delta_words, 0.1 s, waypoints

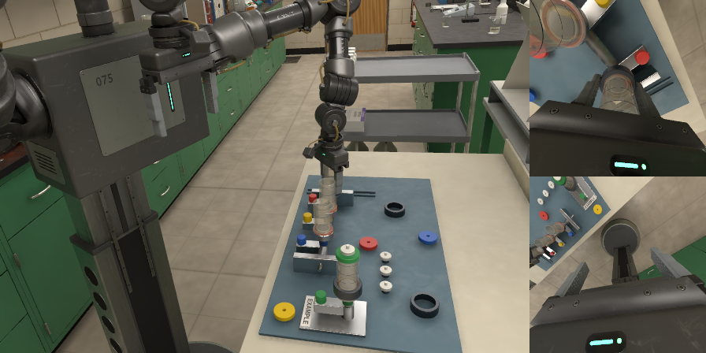R -154 242 702, 0 100 0, -62 0 -78, 110. L 140 627 1113, 0 100 0, -41 0 91, 58. Camera 738, -4 46 89, 100 9 0

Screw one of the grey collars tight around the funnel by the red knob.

R right 0 tipaway 0 L right 0 ccw 1 open 10
